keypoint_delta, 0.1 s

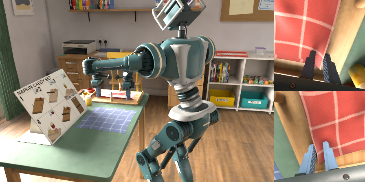R -65 576 1421, 0 100 1, 22 -1 98, 17. L -277 575 1469, 0 100 0, -21 0 -98, 17. Base. Camera 611, 0 35 94, 100 1 0

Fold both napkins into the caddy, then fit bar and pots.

R500498498497500492501500508 L500498498498500492501500508 B500500500
